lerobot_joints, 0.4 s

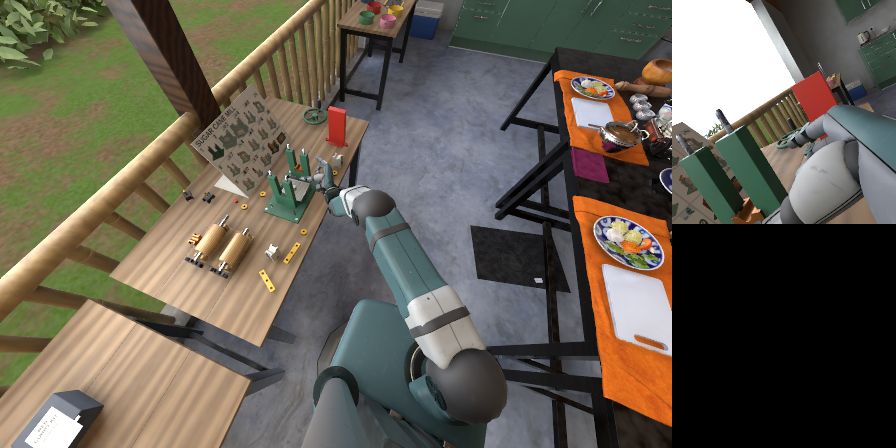R joints -47 83 66 -55 74, 571 602 883, 11 97 -22, 98 -7 18, 71, tips 15 -12 123, 15 105 124, 6 43 75. Torso joints 692. Base. Head 26 61. Camera -1 202 1626, 44 21 -87, 44 -90 0
{"j1.pos": -47.0, "j2.pos": 83.0, "j3.pos": 66.1, "j4.pos": -55.5, "j5.pos": 74.1, "grip.pos": 74, "thumb_x.pos": 15.1, "thumb_y.pos": -11.8, "thumb_z.pos": 123.1, "index_x.pos": 15.0, "index_y.pos": 105.3, "index_z.pos": 123.8, "middle_x.pos": 6.0, "middle_y.pos": 43.4, "middle_z.pos": 75.0, "t1.pos": 691.8, "forward.pos": 0.0, "left.pos": 0.0, "turn_left.pos": 0.0, "pan.pos": 26.0, "tilt.pos": 60.7}

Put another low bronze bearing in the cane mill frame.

{"j1.pos": -47.0, "j2.pos": 79.6, "j3.pos": 70.4, "j4.pos": -54.0, "j5.pos": 70.7, "grip.pos": 49, "thumb_x.pos": 15.1, "thumb_y.pos": 4.2, "thumb_z.pos": 124.1, "index_x.pos": 14.9, "index_y.pos": 89.3, "index_z.pos": 124.8, "middle_x.pos": 6.2, "middle_y.pos": 43.4, "middle_z.pos": 75.0, "t1.pos": 691.9, "forward.pos": 0.0, "left.pos": 0.0, "turn_left.pos": 0.0, "pan.pos": 26.0, "tilt.pos": 60.7}
